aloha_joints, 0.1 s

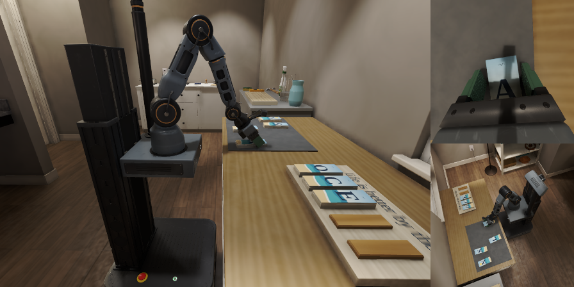R joints -20 21 140 24 -21 167, 455 117 831, 64 8 -76, 12 -99 0, 68. Torso joints 435. Base. Camera 298 -788 1183, -5 92 -38, 100 5 -1
[-0.357, 0.360, 2.435, 0.423, -0.373, 2.923, 0.73, 0.435, 0.000, 0.000, 0.000]

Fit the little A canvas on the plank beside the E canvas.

[-0.357, 0.360, 2.435, 0.423, -0.373, 2.923, 0.30, 0.435, 0.000, 0.000, 0.000]
